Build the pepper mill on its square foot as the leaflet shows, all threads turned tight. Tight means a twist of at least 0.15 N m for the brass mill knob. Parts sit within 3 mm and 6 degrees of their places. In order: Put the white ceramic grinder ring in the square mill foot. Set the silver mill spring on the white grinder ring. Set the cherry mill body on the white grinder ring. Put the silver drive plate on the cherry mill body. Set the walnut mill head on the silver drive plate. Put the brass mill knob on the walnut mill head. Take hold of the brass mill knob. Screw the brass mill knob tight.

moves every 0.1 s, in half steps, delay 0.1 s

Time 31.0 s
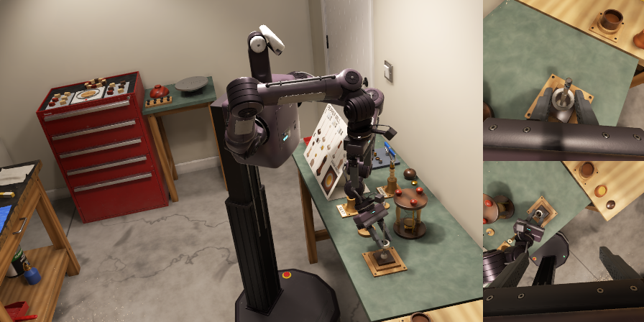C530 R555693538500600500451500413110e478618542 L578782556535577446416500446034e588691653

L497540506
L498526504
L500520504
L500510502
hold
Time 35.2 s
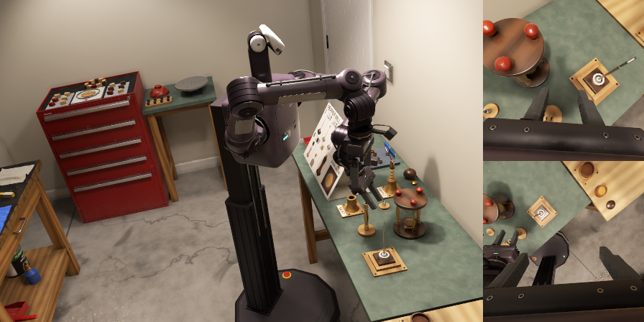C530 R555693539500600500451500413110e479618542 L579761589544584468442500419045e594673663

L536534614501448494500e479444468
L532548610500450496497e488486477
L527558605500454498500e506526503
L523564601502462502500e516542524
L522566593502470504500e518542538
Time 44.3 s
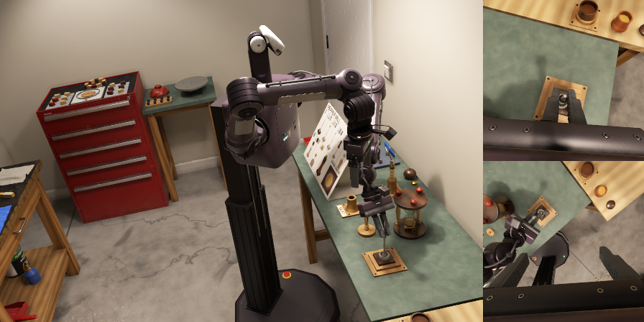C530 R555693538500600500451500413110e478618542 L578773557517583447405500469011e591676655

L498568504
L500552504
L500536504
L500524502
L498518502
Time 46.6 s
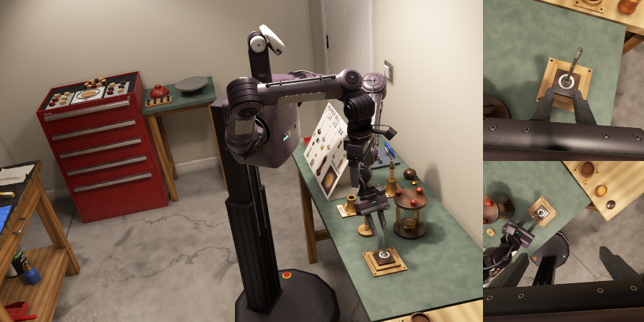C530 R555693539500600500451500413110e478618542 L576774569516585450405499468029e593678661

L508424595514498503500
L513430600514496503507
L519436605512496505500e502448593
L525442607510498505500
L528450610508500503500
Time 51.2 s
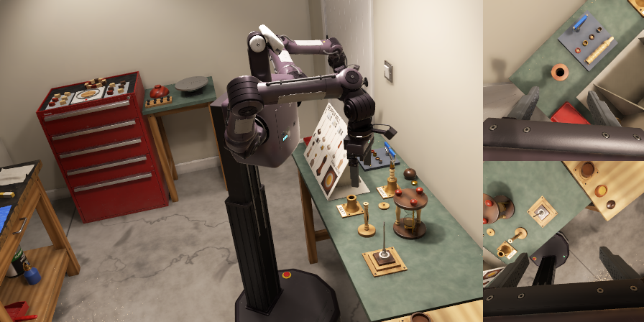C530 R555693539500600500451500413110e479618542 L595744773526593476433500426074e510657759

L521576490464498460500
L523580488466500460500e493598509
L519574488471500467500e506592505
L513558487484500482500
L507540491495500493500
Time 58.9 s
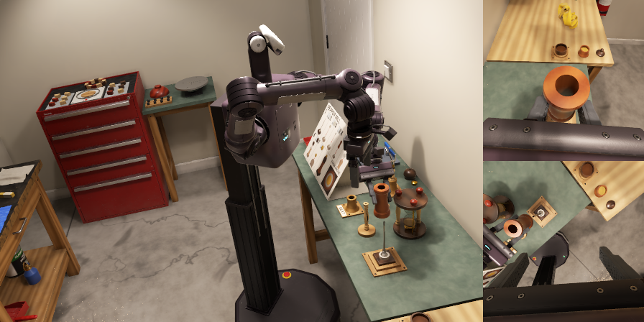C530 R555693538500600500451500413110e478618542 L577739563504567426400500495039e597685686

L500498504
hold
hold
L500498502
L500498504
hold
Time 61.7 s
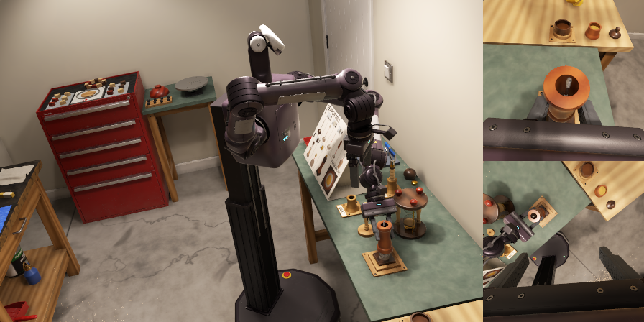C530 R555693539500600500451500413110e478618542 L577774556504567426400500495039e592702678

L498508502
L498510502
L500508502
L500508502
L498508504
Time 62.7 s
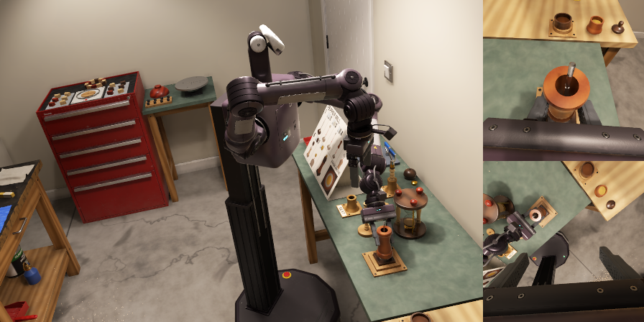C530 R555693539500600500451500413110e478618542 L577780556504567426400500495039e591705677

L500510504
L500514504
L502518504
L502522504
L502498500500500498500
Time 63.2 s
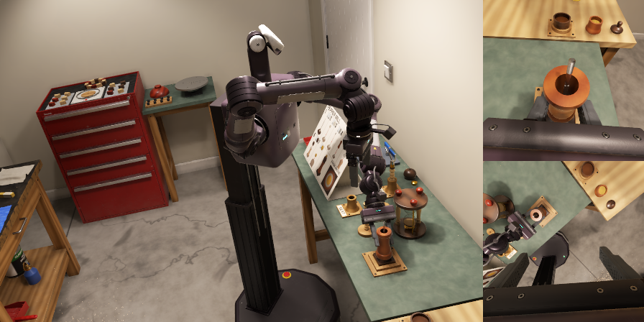C530 R555693539500600500451500413110e479618542 L577780556503566425400499495039e591706677

L502498504
hold
hold
hold
hold
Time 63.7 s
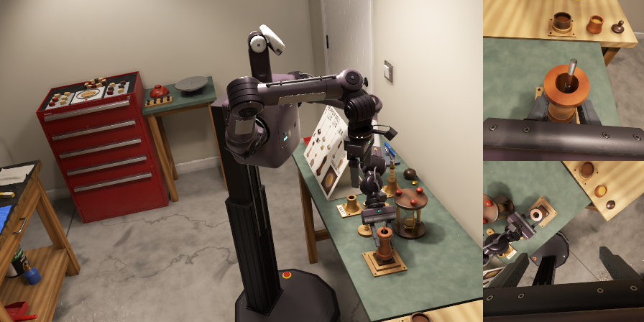C530 R555693538500600500451500413110e478618542 L577781556503567425400499495039e591706677

hold
hold
hold
L500502504502500498500
L500504504
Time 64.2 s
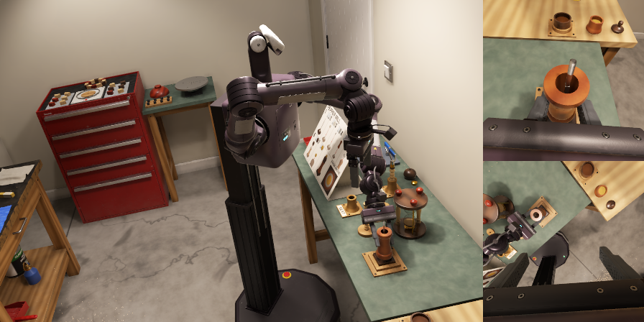C530 R555693539500600500451500413110e478618542 L577780556503567425400500495039e591706677

L500506504
L502508504
L502508504
L500506504
hold
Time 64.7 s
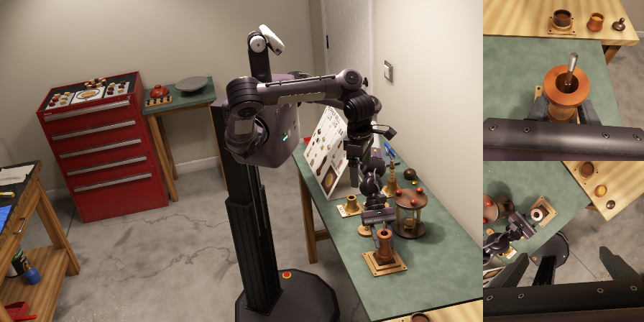C530 R555693539500600500451500413110e478618542 L577782556503567426400500496039e591706677

hold
L502502504500498500532
hold
hold
hold
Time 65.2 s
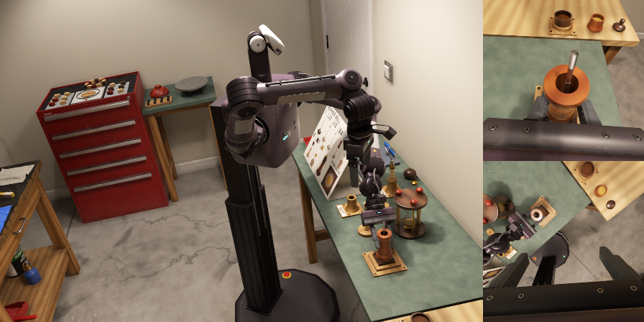C530 R555693539500600500451500413110e479618542 L577783556504566425400500495046e590707677

hold
hold
hold
hold
L498498502
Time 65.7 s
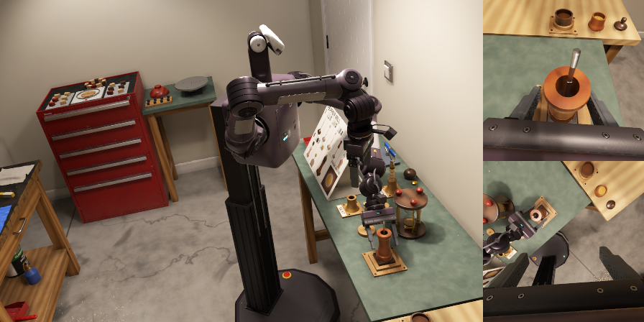C530 R555693539500600500451500413110e478618542 L577783556504567426400500495071e590707677

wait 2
L498484520
L496466540
L490442557
L482426571498500500497
L476414576
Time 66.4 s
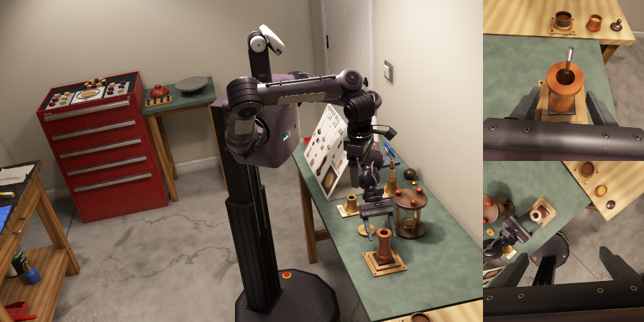C530 R555693538500600500451500413110e478618542 L576776563504567426400500495071e593703685

L478410574500504500495
L506418571508516501500
L538430573516526500500
L564444577524528499500
L575458585530524497495e499430532
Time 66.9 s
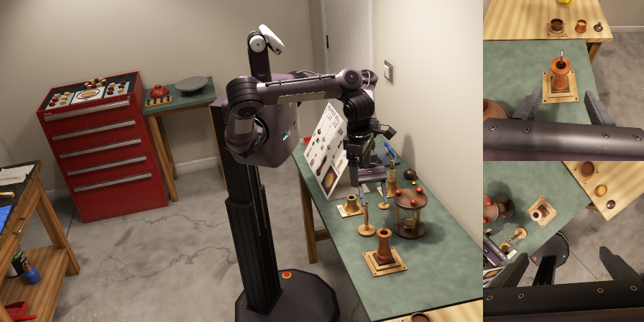C530 R555693539500600500451500413110e479618542 L577754584497570429400501505066e595688705

L574472594536510498500e498438522
L571484604543496497500
L576502601541488496500
L585518590537486496497
L595532575530490497500
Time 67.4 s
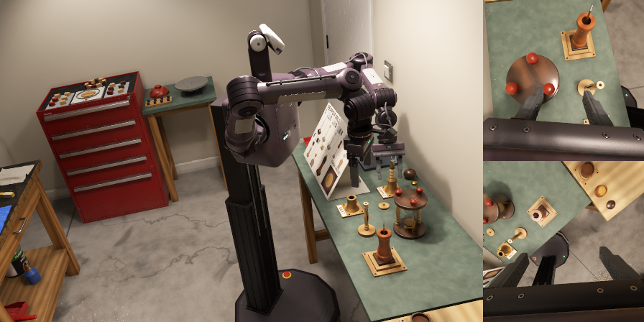C530 R555693539500600500451500413110e479618542 L597748609495590456401500510061e593674713

L600542559522494498500
L599552553518496498500
L593558550514498498500e511506473
L579566555510500499500e509510477
L562572557508500499500
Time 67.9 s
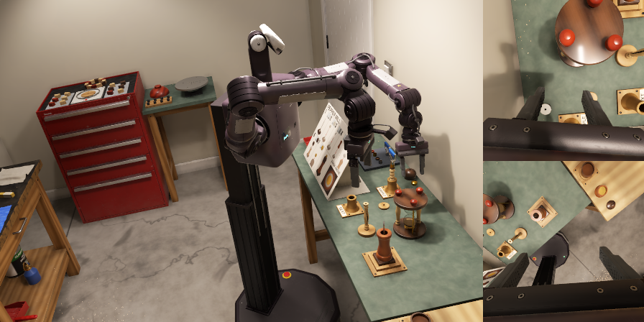C530 R556693539500600500451500413110e479618542 L624761626498597475400499505058e595674709

L536572556
L515566552502500498500
L503562549
L495558544
L494548538
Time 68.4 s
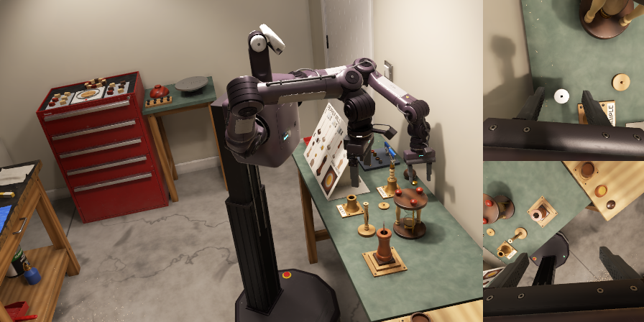C530 R555693539500600500451500413110e478618542 L634780641498598479400499505058e594680710

L495536528
L496520516
hold
hold
hold
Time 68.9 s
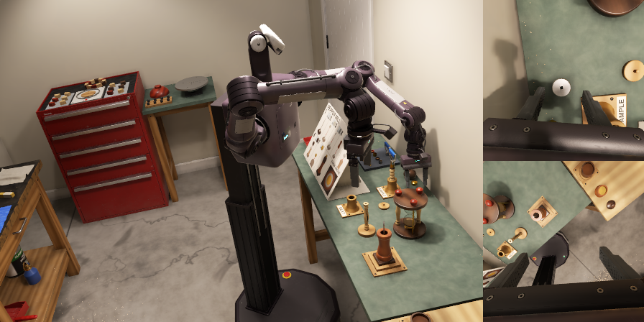C530 R555693539500600500451500413110e478618542 L633789647499598479400500505058e593683713

hold
hold
L496496498
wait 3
L498512500
L500526500
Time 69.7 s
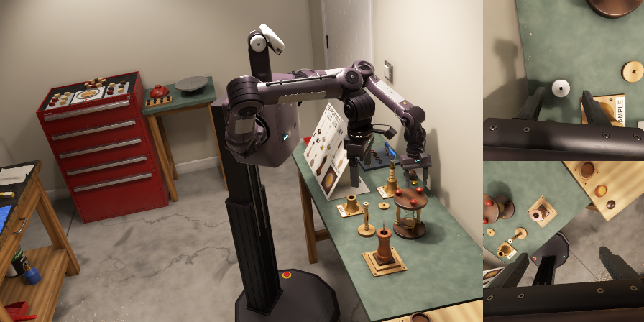C530 R555693539500600500451500413110e478618542 L633788647499598479400500505058e593683712

L502538498
L504544498
L500540500
L498528500
L496512500
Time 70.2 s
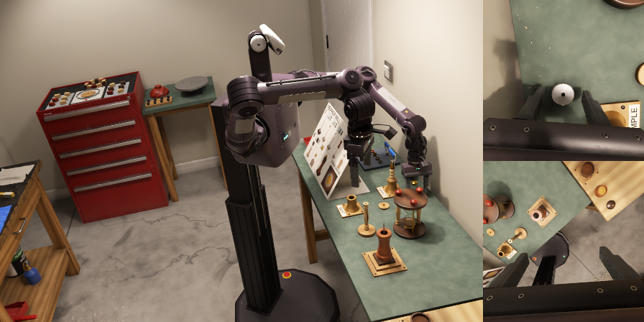C530 R555693539500600500451500413110e478618542 L634798646499598479400500505058e594688708

hold
hold
L498498500500500500460
L500498500500500500460
L498498500500500500460
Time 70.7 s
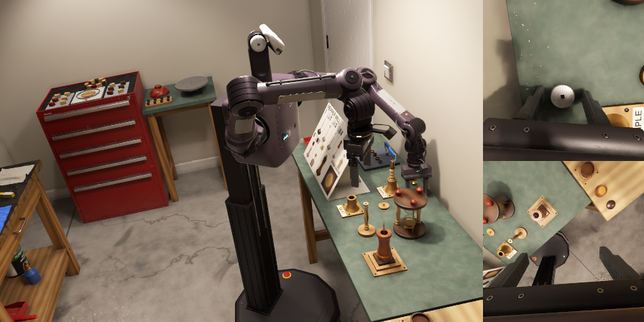C530 R555693539500600500451500413110e478618542 L634801646499598479400500505058e594689707

hold
L498498500500500498460
L498498502500500498460
hold
hold
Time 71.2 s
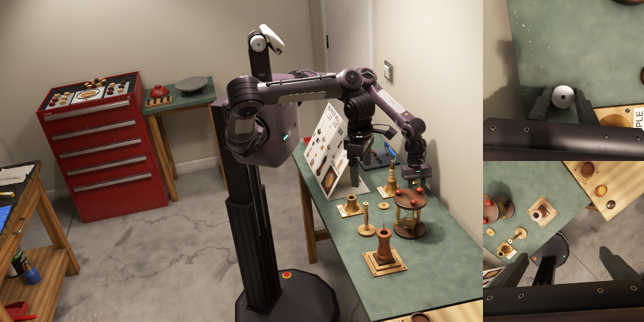C530 R555693539500600500451500413110e478618542 L634801646499598479400500505036e594689708

hold
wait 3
L498476498
L497452494
L494428479500502500500
L492412461
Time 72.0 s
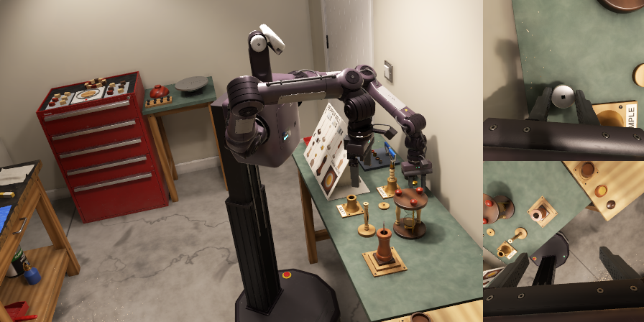C530 R555693539500600500451500413110e478618542 L634794645499598479400500505036e594687709

L492406445500504502500
L489408434502506502500
L488408428502506500500
L486410428500506500500e513460453
L482412428500506500500
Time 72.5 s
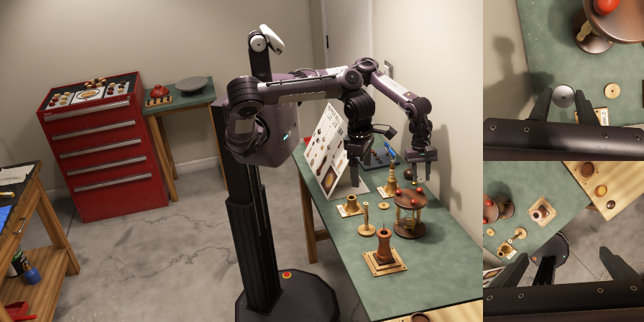C530 R555693539500600500451500413110e478618542 L632769628498598480400500510036e596678704

L478414427500506500500
L472416427
L462422425500502500500
L446440424
L428460424500498500500e496468443
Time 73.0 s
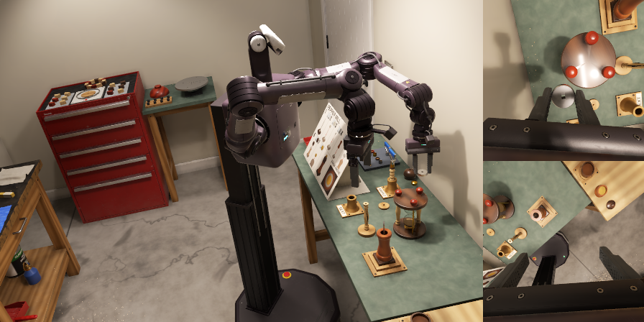C530 R555693539500600500451500413110e478618542 L626748610497598480401500513036e597668691

L418482425500496500500e494474443
L415496427500494500500
L418506423
L420510421498496500500
L420514421
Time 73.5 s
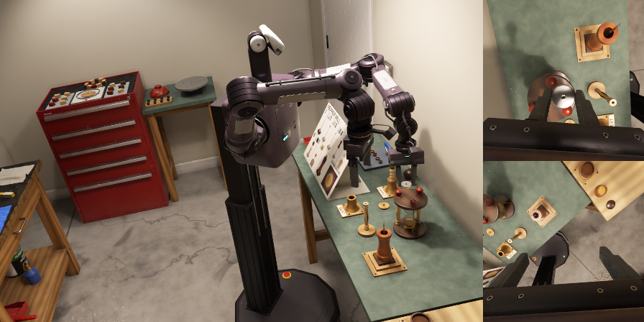C530 R555693539500600500451500413110e478618542 L602744586498598480400500509036e596663675

L420514425
L419518431500502500500
L422518439500504500500
L440514457498504500500
L460510476498504500500
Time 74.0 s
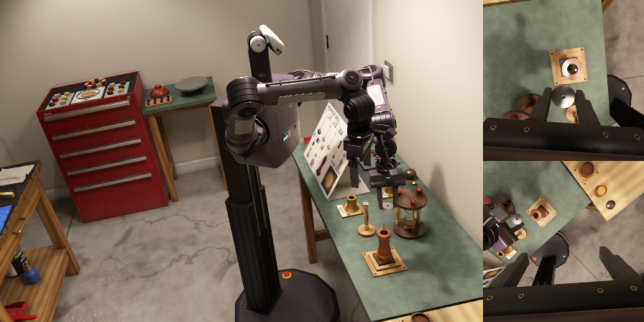C530 R555693538500600500451500413110e478618542 L581749566498598480401500510036e590667654

L481504492
hold
hold
hold
hold
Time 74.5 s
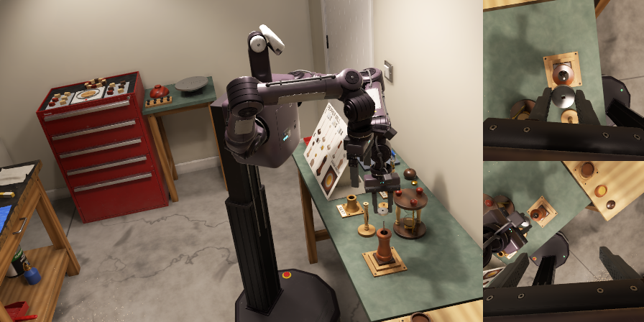C530 R555693539500600500451500413110e479618542 L577750564498598479401500512036e588668651

hold
L500498504
L501500506
hold
hold
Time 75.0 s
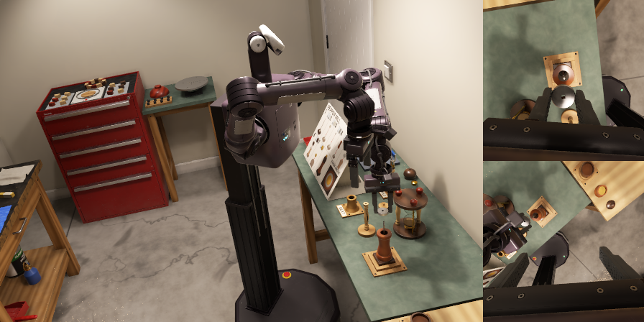C530 R555693538500600500451500413110e478618542 L578750564498598480401500512036e588668651

L498498504
hold
L497498494
L497498475
L495504469500502500500
L494512477
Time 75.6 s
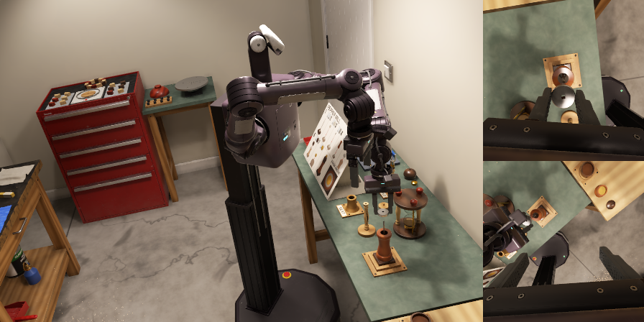C530 R555693539500600500451500413110e478618542 L577750562498598480401500512036e586668648

L497514490
L500506500
hold
hold
hold
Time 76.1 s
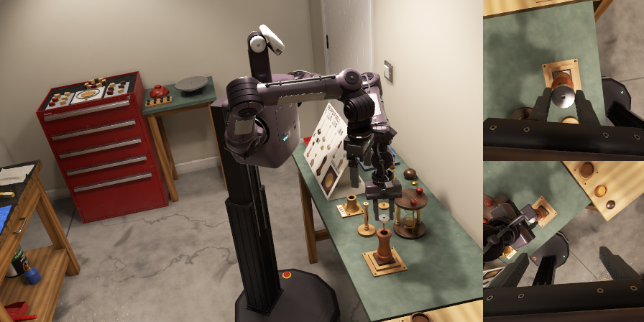C530 R555693539500600500451500413110e478618542 L577753558497598480401500513036e584670645

L498500502
L498506502
L498510504
L500510504
L500508504
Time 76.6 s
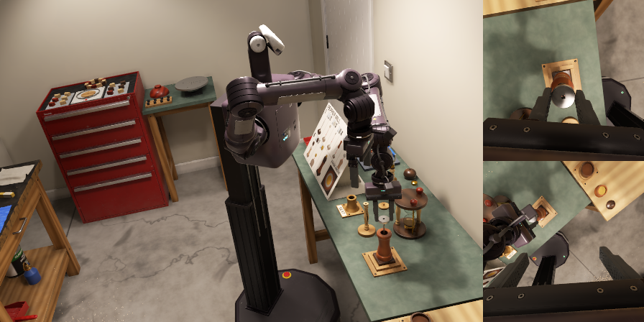C530 R555693538500600500451500413110e478618542 L577754558497598480401500512036e584670644

L500508502
L498510502
L498510504
L500510504
L500510504
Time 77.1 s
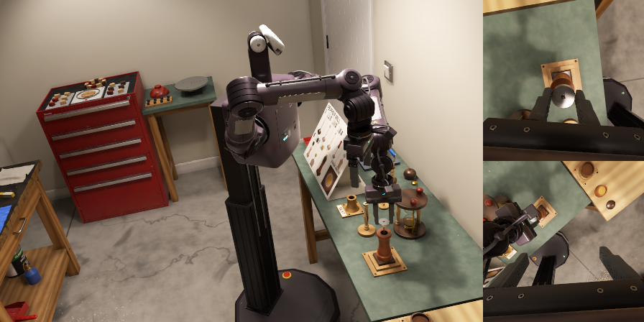C530 R555693539500600500451500413110e478618542 L577757558497598480401500513036e584672644

L500508504
L500508504
L498508504
L498510502
L498510502
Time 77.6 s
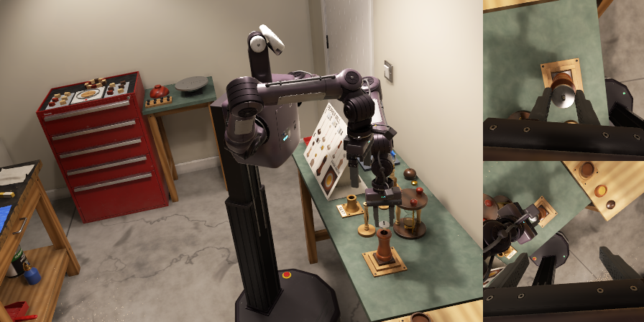C530 R555693539500600500451500413110e478618542 L577760558497598480401500512036e584674644

L500508504
L500508504
L500510504
L500510504
L500508504
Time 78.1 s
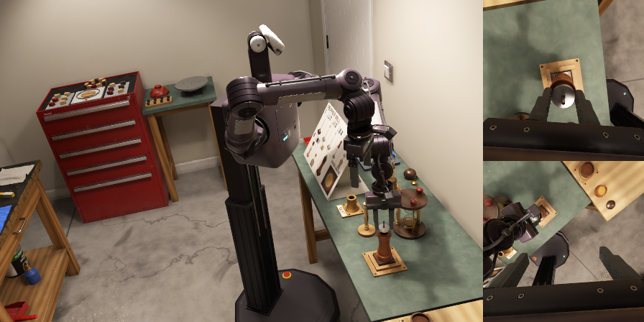C530 R555693539500600500451500413110e478618542 L577763558497598480401500512036e584675643

L498508504
L498510502
L500510502
L500510504
L498506504
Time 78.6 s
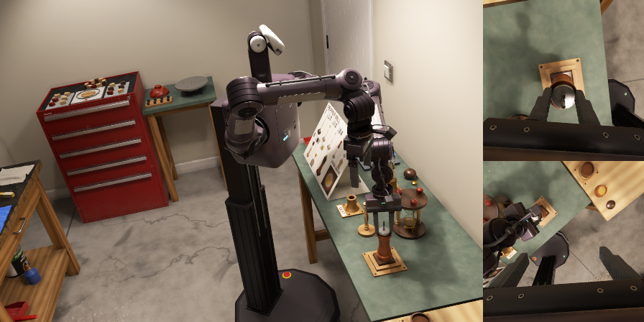C530 R555693539500600500451500413110e478618542 L577766558497598480401500512036e584677643

hold
hold
L500500504500500500518
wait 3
L498500502
hold
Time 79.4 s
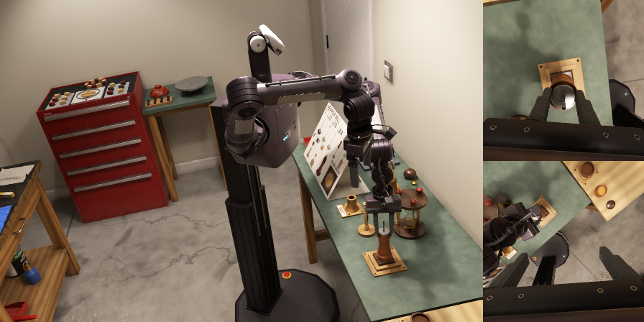C530 R555693539500600500451500413110e478618542 L577767558497598480401500513043e584677643

hold
hold
L501476508
L502454516498498500500
L512436537496492502500
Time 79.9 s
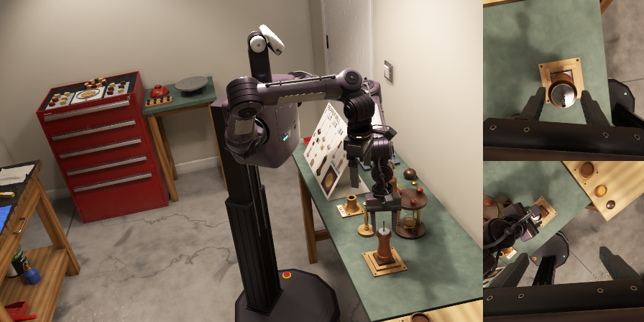C530 R555693538500600500451500413110e478618542 L577766558497598480401500512054e584677643

L524428559492484501500
L538442580488474501500
L548462596486468500500
L553476602484464500500e533498624
L553482602484464498503
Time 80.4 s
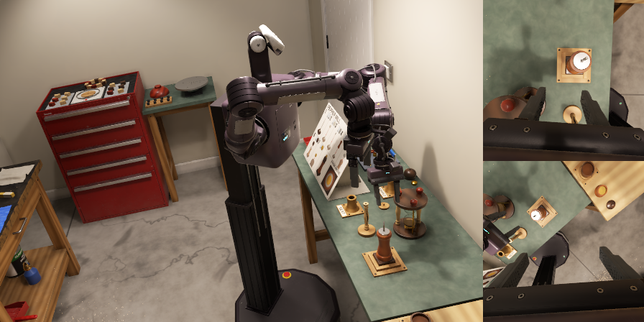C530 R555693539500600500451500413110e478618542 L585751575502596471400500494054e595671667

L553488602486464497500
L556492601488466497504
L558492601490468497500
L557494603492468497500
L557496605494470497500
